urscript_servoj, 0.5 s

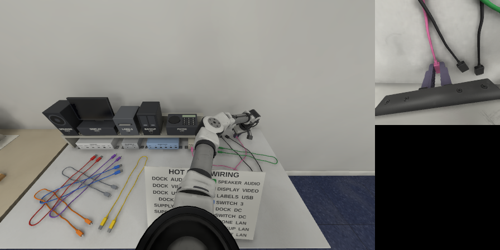R joints 8 87 109 52 -86 -71 -83, 848 -346 14, 23 8 -97, -33 95 0, 13. Torso joints 677. Base. Head 0 43. Camera 253 0 674, 73 0 -68, 0 -100 0
servoj([0.1414, 1.5254, 1.9090, 0.9137, -1.4931, -1.2364, -1.4469])
rq_move(225)
set_torso([0.677])
set_base([0.000, 0.000, 0.0000])
set_head([-0.0013, 0.7507])

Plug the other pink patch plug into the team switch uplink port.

servoj([-0.0046, 1.6449, 1.8681, 1.1951, -1.4998, -1.3013, -1.5259])
rq_move(255)
set_torso([0.678])
set_base([0.000, 0.000, -0.0001])
